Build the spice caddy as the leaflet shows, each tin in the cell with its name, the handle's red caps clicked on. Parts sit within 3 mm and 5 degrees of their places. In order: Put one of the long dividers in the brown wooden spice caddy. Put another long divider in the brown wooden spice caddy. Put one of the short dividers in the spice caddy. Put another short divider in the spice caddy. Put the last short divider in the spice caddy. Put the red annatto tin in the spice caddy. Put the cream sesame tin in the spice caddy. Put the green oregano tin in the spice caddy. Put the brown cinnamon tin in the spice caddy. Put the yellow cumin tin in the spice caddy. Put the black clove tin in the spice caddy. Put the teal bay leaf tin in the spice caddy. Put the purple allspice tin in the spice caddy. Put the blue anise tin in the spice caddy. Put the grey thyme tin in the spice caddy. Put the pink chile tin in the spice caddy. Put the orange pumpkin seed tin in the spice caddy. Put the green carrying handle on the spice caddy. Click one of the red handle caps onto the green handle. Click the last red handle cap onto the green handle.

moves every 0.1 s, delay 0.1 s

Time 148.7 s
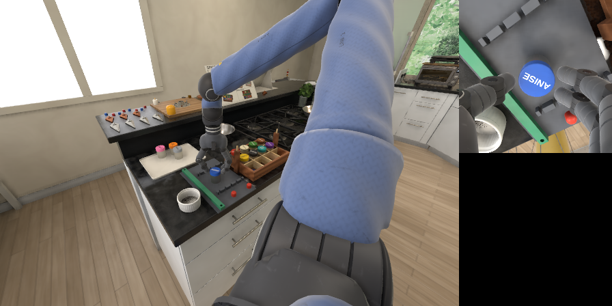C532 R486616408500600500600500506045t500466677i515533678m485533678e574471378 E441531

Rt500504500i500495500m500495500
Rt500499501
Rt500507498i500495499m500495499
Rt500519493i500488496m500488496
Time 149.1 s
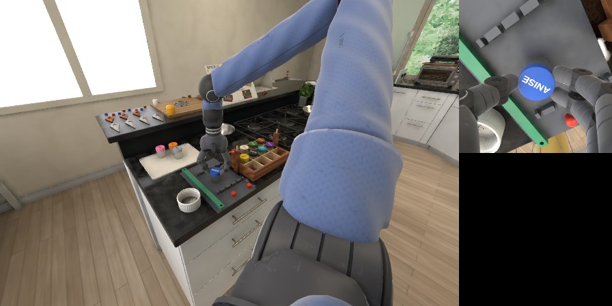C531 R486615408500600500600500506041t500467677i515530678m485531678e574471378 E441531

R500499499t500523491i500486495m500486495
R500498499t500519494i500487496m500487496
R500492499t500519494i500485496m500485496
R500484498t500519494m500484496
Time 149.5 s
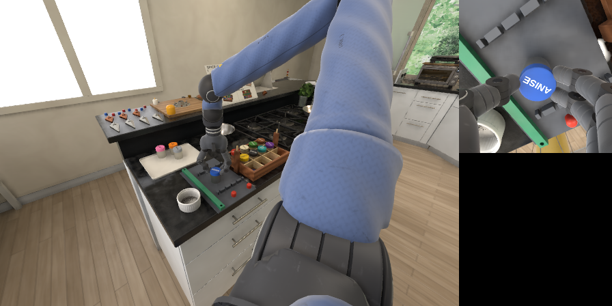C532 R485615408500600500600500506038t500470675i515530678m485531677e575470377 E441531

R501475498
R502467499
R505459500
R509454501500499500500
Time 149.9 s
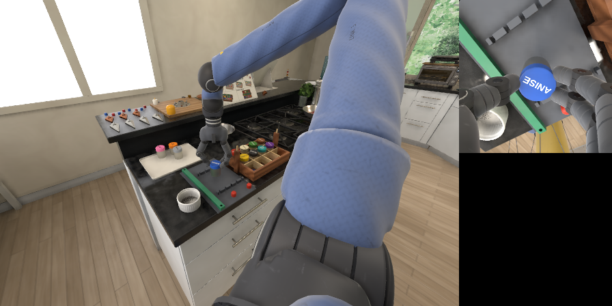C532 R486604408500600500600500506038t500470675i515530678m485531678e577466372 E441531

R517450504500498500500
R525449507500498499500e526494477
R536456510500497499500t500518495i500486496m500485496e531501479
R545468513500496499500e528497475
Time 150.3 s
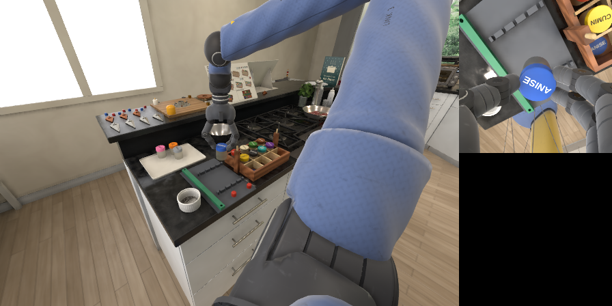C531 R495583411500600500600500508038t500470675i515530678m485531678e586460361 E441531

R552480514500496499500e524495474
R554492514500497499500m500486496e524501480
R551508514500497499500t500517495i500487497e531521496
R546523512500497498500t500516495m500487497e529528505
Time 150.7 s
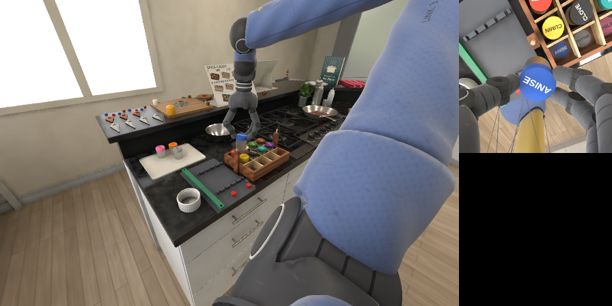C531 R517577418499600500599501514038t500470676i515530678m485531678e598459349 E441531

R533533509i500488497
R519535504501499499500
R508531500t500515496m500488497
R504525499501500499500
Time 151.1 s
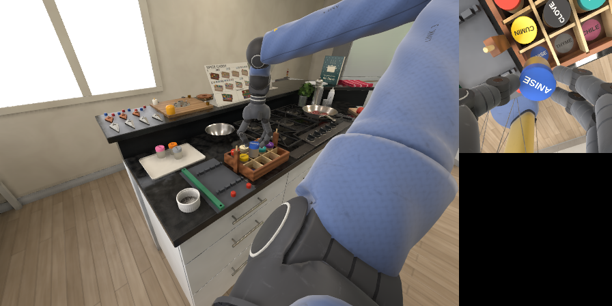C532 R529591421500600500599501517038t500470676i515530678m485531678e608469350 E441531

R502517499i500489497
R501510499
R500504498t500514496
R500500498m500489497
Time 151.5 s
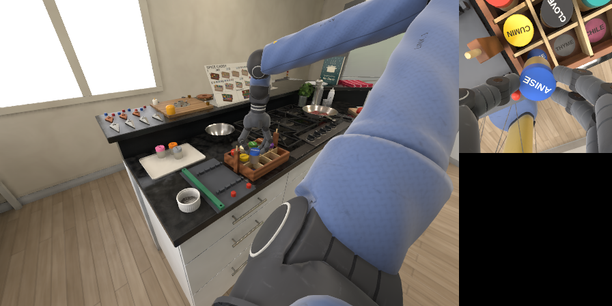C532 R530598421501600500599499516038t500470676i515530678m485531678e609473354 E441531

Rt500513496
Ri500490497
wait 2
R500499499
hold
R500499499
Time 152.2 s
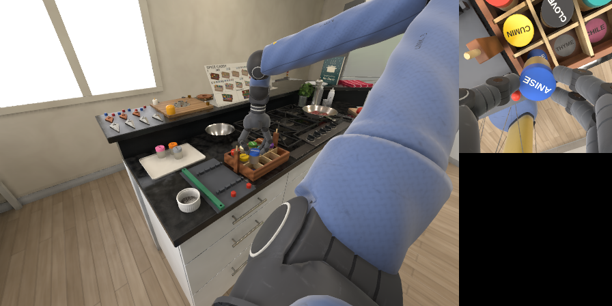C531 R530598421501600500599499516038t500470676i515530678m485531678e609473354 E441531

hold
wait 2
R501505500499500500500
R501513501
R501522500
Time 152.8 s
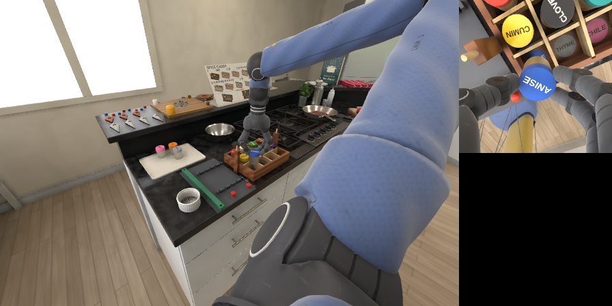C531 R530600422501600499599500516038t500470676i515530678m485531678e608474355 E441531

R501527499
R500525498
R500518498
R500512498
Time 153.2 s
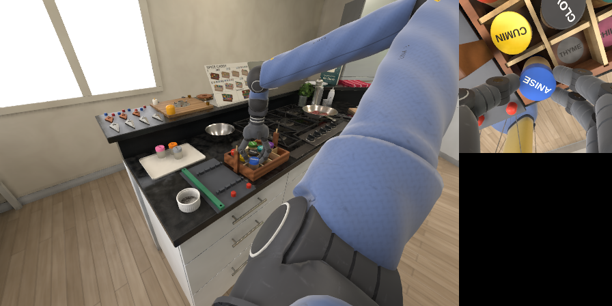C532 R530612422501600499599499517038t500470676i515530678m485531678e608480361 E441531

R500506498
R500502498
hold
hold
R501499499t500507498i500494499m500494499
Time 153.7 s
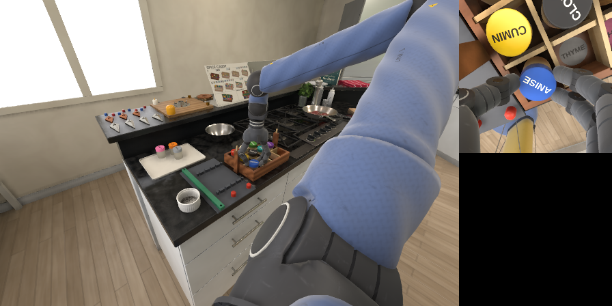C531 R530614422501600499599499517039t500469676i515530678m485531678e608481362 E441531

Rt500499500i500499500m500499500
Rt500499500i500502500m500502500
R500497498t500498500i500503500m500503500
R500491498t500497500i500504500m500504500
R500482499t500492500i500507500m500507500
R499471499m500505500
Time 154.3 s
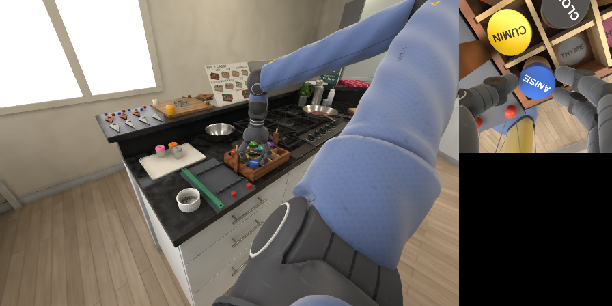C532 R530612422501600499599499517046t500466676i515534678m485535678e609480361 E441531

R498463499
R494456501
R487450504m500501500
R474453509499501500500
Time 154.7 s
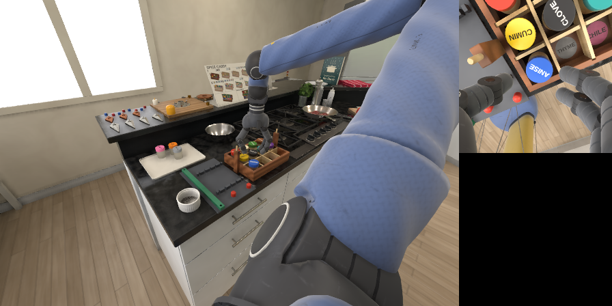C531 R527593423500600500599500516057t500460676i515539678m485539678e606471355 E441531

R461462513499502500500
R451481517
R447498518500502500500
R450508518
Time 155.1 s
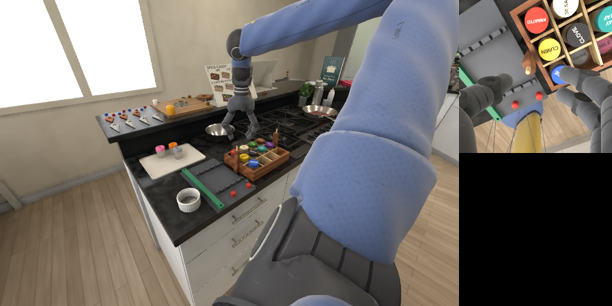C531 R508583430501600499599499514057t500460676i515539678m485539678e591467365 E441531

R453511516500502501500e467516536
R455512514501503501500e470520535
R457513514501503501500
R457513514501502501500
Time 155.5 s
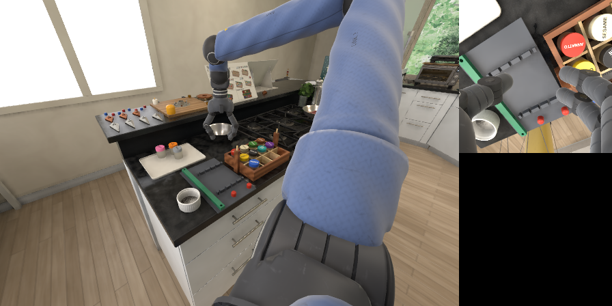C532 R488588437501600499599499510057t500460676i515539678m485539678e575472378 E441531

R456512514501502501500
R456512514501503501500e461511523
R457512515e462516524
R456513516501502501500
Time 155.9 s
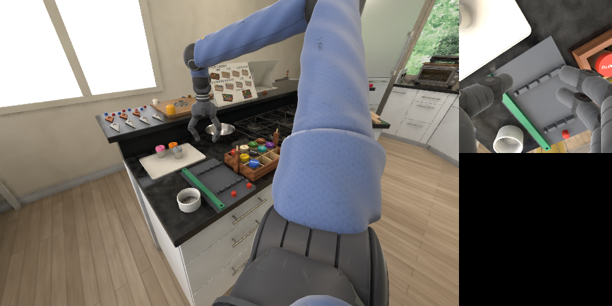C532 R469594445501600499600499507057t500460676i515539678m485539678e557474387 E441531

R455514516501503501500
R452514516
R451515517501502502500
R453516516501502502500
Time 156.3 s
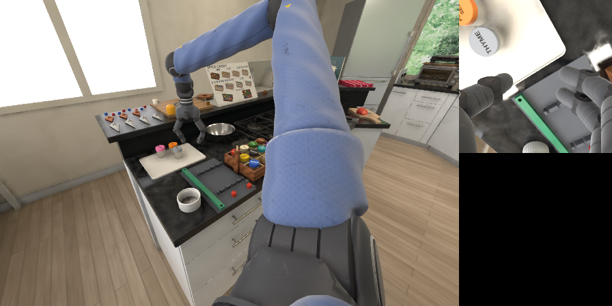C532 R448600452501600499600499504057t500460676i515539678m485539678e535477392 E441531

R459516514501502501500
R468515512
R476514508
R486512505
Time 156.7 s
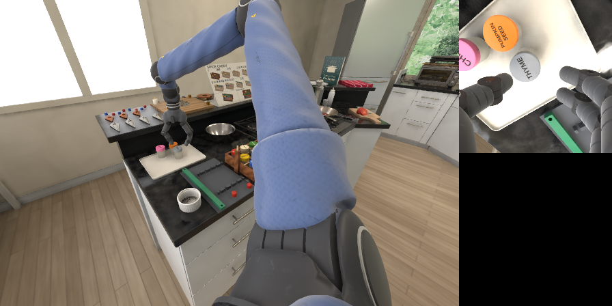C532 R433608458501600499600499502057t500460676i515539678m485539678e518481395 E441531

R494508502
R498504500
R500501498
hold
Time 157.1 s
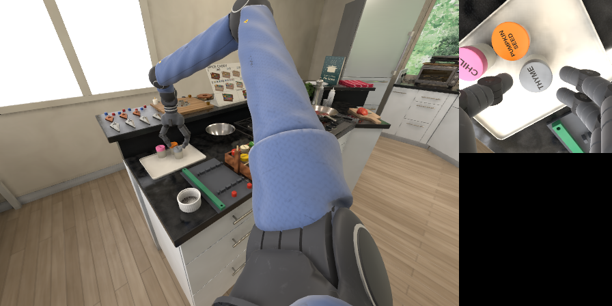C532 R431611459500600500600500502057t500460676i515539678m485539678e516483396 E441531

hold
R500500499
R500508499t500508500i500491500m500491500
R500516499500501501500t500502500i500498500m500498500e498516509
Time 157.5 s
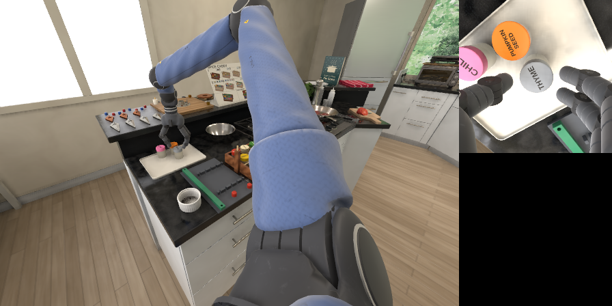C532 R431612459500600500600500502054t500461676i515538678m485538678e516483396 E441531

R500513499t500511498i500492499m500492499e499514508
Rt500504500i500495500m500495500e498508505
hold
R501497497t500499501i500500501m500500501
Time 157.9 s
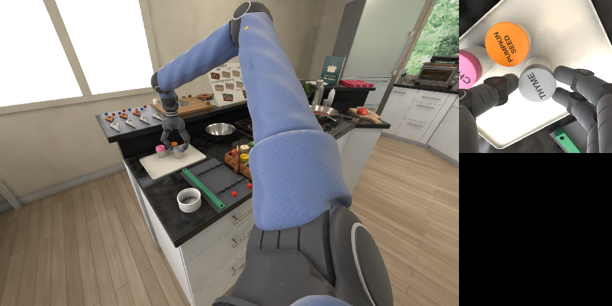C532 R431616459499600500600501501042t500467676i515531678m485532678e516486398 E441531

Rt500510497i500494498m500493498
Rt500521494i500486496m500486496
Rt500524491i500482494m500482494
R500497499t500521493i500483495m500483495
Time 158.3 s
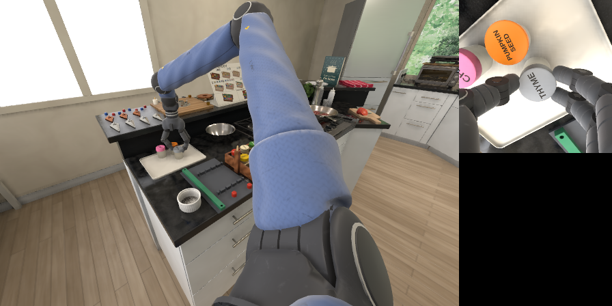C532 R431616459499600500600501501038t500470676i515530677m485531678e517486398 E441531

R501491498t500521493i500482495m500482495
R503484498t500519494i500483496m500483496
R512479496i500484496
R522477493t500518494m500484496
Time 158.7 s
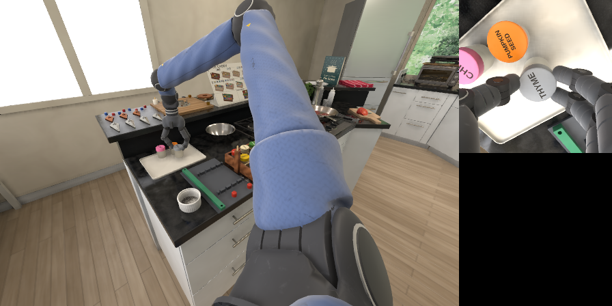C532 R433611458499600500600501501038t500470676i515530678m485531678e520483396 E441531

R535479490t500517495i500486496m500485496
R544482489t500516495m500486496e540496497
R550485488i500487497m500487497e546499497
R553486487t500515496i500488497e548500495
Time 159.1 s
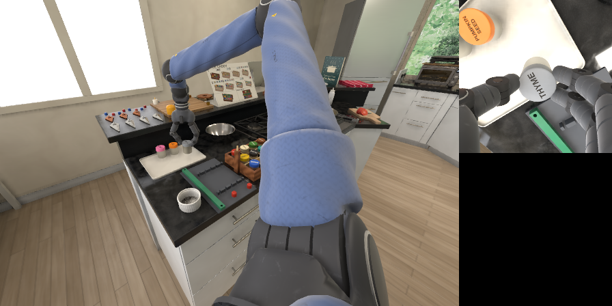C532 R451604454499600500600501501038t500470676i515530678m485531678e539480394 E441531

R552487486m500488497e547501493
R551488487t500514496e544503492
R549489487i500489497e541503491
R547490488e537499488
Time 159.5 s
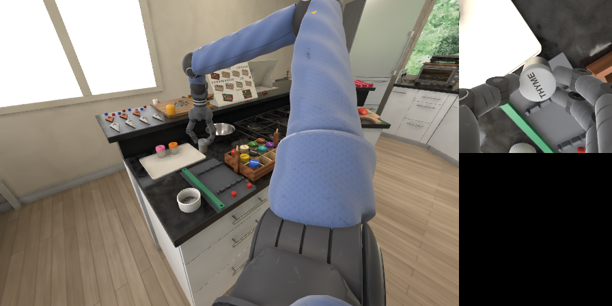C532 R470600449498600500600502501038t500470676i515530678m485531678e557480390 E441531

R547489488500500498500t500513496m500489497e526483479
R549489487e523477474
R549487487e529485476
R550488487
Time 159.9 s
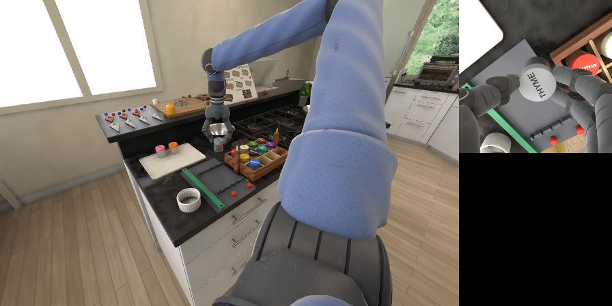C532 R493595444499600500600500501038t500470676i515530678m485531678e577473378 E441531

R551489488
R552489488
R554488486
R556489485
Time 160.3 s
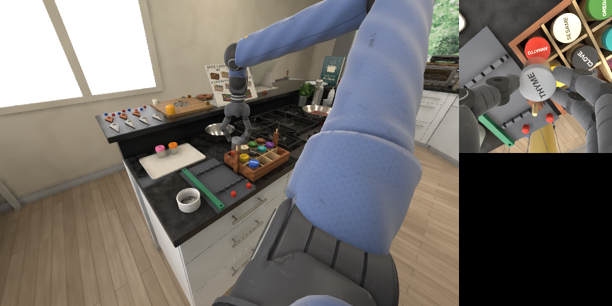C532 R516591438499600500600501501038t500470676i515530678m485531678e594471365 E441531

R556491485
R551498487
R543505490
R531512493
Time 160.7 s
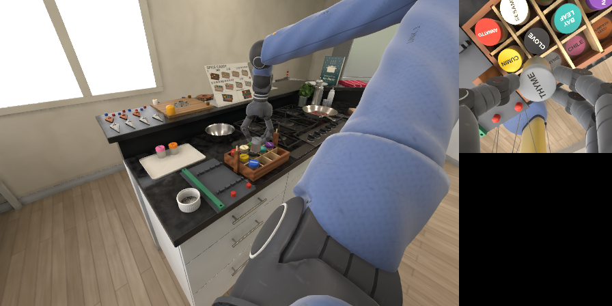C531 R537591433499600500600501501038t500470676i515530678m485531678e606469353 E441531

R519516495
R509515496
R504510498
R501504498
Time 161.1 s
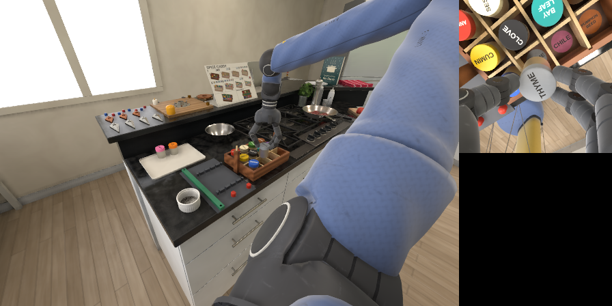C532 R543598432500600500600500501038t500470676i515530678m485531678e609471351 E441531

Ri500490498
hold
R500498499
hold
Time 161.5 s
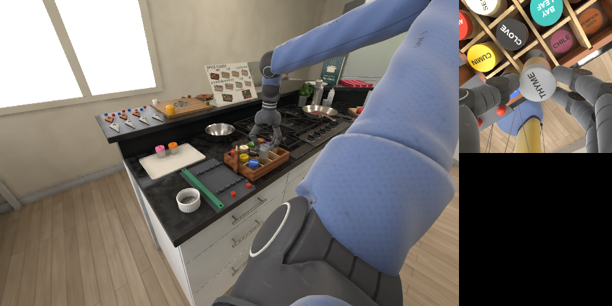C531 R543598432500600500600500501038t500470676i515530678m485531678e609471352 E441531

R499503499
R498509499500500499500
R499518499
R499525499
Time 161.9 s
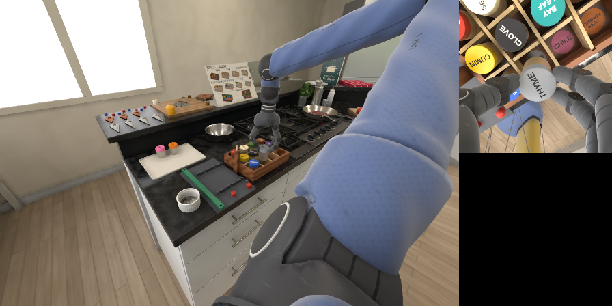C531 R543603432501600499600499501038t500470676i515530678m485531678e608473355 E441531

R500526499
R501522498
R500516497
R500509498
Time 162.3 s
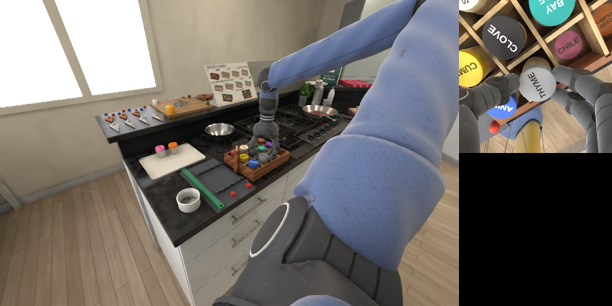C532 R542614432501600499600499501038t500470676i515530678m485531678e609478359 E441531

R500503498
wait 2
Rt500509498i500493499m500492498
R501499499t500503499i500498499m500497499
Rt500499500i500501500m500501500
R500498499t500498500i500502500m500502500
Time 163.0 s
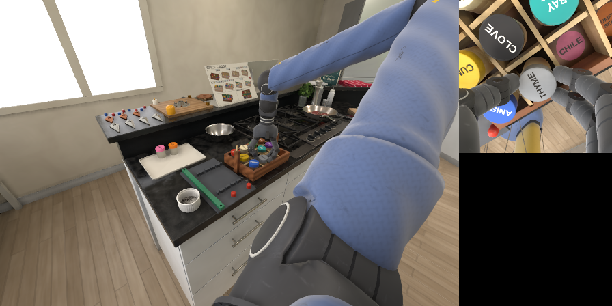C531 R543615432501600500600499502040t500469676i515531678m485531678e609479359 E441531

R500491499t500497500i500503500m500503500
R499483499t500496500i500504500m500504500
R492474500t500493500i500507500m500507500
R483471502500501500500m500505500
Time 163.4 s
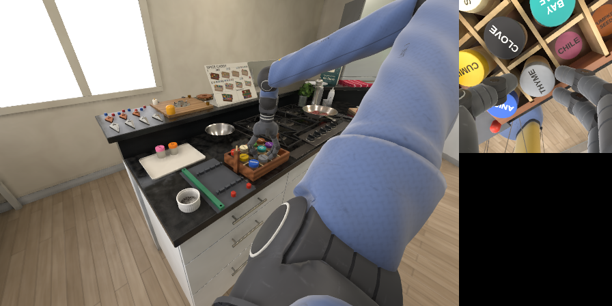C532 R541608432501600500600499501050t500463676i515536678m485536678e608476357 E441531

R467477505499502500500
R453485509499503500500t500498500
R443493512500504500500
R440497512500504500500
